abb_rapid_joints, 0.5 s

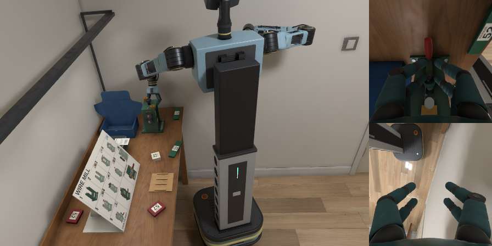R joints 65 76 -67 140 85 -93 62, 331 -240 1140, -1 0 -100, 100 0 -1, 55, tips 18 -35 131, 19 36 131, -19 35 131, -19 -36 131. L joints 58 38 -83 52 -103 86 -91, 461 358 907, -37 11 -92, -30 -95 0, 13, tips 19 15 131, 19 -15 131, -19 -16 133, -19 15 131. Torso joints 887. Base. Camera -1131 421 1897, 80 -13 -59, -22 -97 -8
T_ROB_R: MoveAbsJ [64.9,76.1,-67.0,139.9,85.2,-93.3,62.4], vmax, fine, tool0;
T_ROB_R: g_MoveTo 55.2;
T_ROB_R: Set_thumb [18.1,-35.5,131.0];
T_ROB_R: Set_index [18.6,36.0,131.0];
T_ROB_R: Set_middle [-18.6,35.4,130.9];
T_ROB_R: Set_ring [-18.6,-35.6,131.1];
T_ROB_L: MoveAbsJ [57.5,37.9,-83.3,52.5,-103.0,86.5,-91.3], vmax, fine, tool0;
T_ROB_L: g_MoveTo 13.2;
T_ROB_L: Set_thumb [18.6,14.8,131.2];
T_ROB_L: Set_index [18.6,-14.6,130.9];
T_ROB_L: Set_middle [-18.6,-16.0,132.6];
T_ROB_L: Set_ring [-18.6,15.3,131.1];
Set_torso [887.4];
Set_base [0.0,0.0,0.0];

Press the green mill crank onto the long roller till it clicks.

T_ROB_R: MoveAbsJ [65.0,76.8,-66.9,141.3,85.3,-93.2,63.2], vmax, fine, tool0;
T_ROB_R: g_MoveTo 55.6;
T_ROB_R: Set_thumb [18.1,-35.6,131.0];
T_ROB_R: Set_index [18.6,36.5,130.9];
T_ROB_R: Set_middle [-18.6,35.2,130.8];
T_ROB_R: Set_ring [-18.6,-35.3,131.0];
T_ROB_L: MoveAbsJ [56.5,38.4,-83.6,51.8,-102.4,87.9,-89.4], vmax, fine, tool0;
T_ROB_L: g_MoveTo 21.5;
T_ROB_L: Set_thumb [18.6,19.0,131.2];
T_ROB_L: Set_index [18.6,-19.0,130.9];
T_ROB_L: Set_middle [-18.6,-18.0,130.6];
T_ROB_L: Set_ring [-18.6,17.3,130.6];
Set_base [0.5,-0.1,-0.1];
